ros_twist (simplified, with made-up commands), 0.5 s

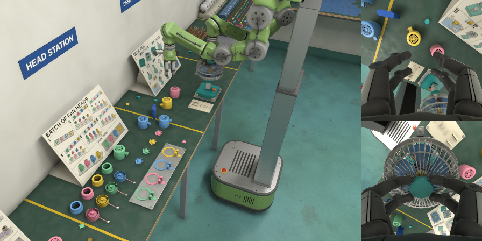R 350 18 214, 0 0 -100, 70 71 0, 27, tips 19 -22 130, 18 21 130, -18 21 130, -18 -23 130. L 527 215 219, 0 0 -100, 50 -87 0, 39, tips 18 28 146, 18 -27 147, -18 -28 146, -18 28 147. Base. Camera -141 1671 1197, 29 -71 -64, -92 -39 3

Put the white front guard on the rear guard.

right_twist: {linear: {x: -0.004, y: 0.002, z: -0.039}, angular: {x: 0.00, y: 0.00, z: 0.00}}
right_gripper: {position: 0.012}
right_thumb: {thumb_x: 0.000, thumb_y: 0.000, thumb_z: 0.000}
right_index: {index_x: 0.000, index_y: 0.000, index_z: 0.000}
right_middle: {middle_x: 0.000, middle_y: 0.000, middle_z: 0.000}
right_ring: {ring_x: 0.000, ring_y: 0.000, ring_z: 0.000}
left_twist: {linear: {x: 0.000, y: 0.000, z: 0.000}, angular: {x: 0.00, y: 0.00, z: 0.00}}
left_gripper: {position: 0.039}
left_thumb: {thumb_x: 0.000, thumb_y: 0.000, thumb_z: 0.000}
left_index: {index_x: 0.000, index_y: 0.000, index_z: 0.000}
left_middle: {middle_x: 0.000, middle_y: 0.000, middle_z: 0.000}
left_ring: {ring_x: 0.000, ring_y: 0.000, ring_z: 0.000}
cmd_vel: {linear: {x: 0.000, y: 0.000}, angular: {z: 0.000}}
